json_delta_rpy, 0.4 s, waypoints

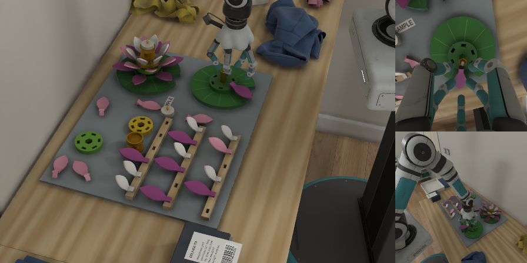R 473 -106 112, 1 0 -100, -100 2 -1, 57, tips 0 -37 146, 36 -12 146, 11 15 147, -32 45 149, -18 -6 147. Base. Camera 556 1301 1246, 0 -71 -71, -100 -3 3

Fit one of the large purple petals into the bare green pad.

{"arm": {"position": {"x": 0.0, "y": -0.2, "z": -0.2}, "grip": 0.40, "thumb": {"thumb_x": 0.0, "thumb_y": 0.3, "thumb_z": 0.0}, "index": {"index_x": -0.6, "index_y": 0.2, "index_z": 0.0}, "middle": {"middle_x": -5.0, "middle_y": -7.1, "middle_z": -0.9}, "ring": {"ring_x": -11.7, "ring_y": 15.9, "ring_z": -0.5}, "little": {"little_x": 9.6, "little_y": 3.3, "little_z": -0.3}}}
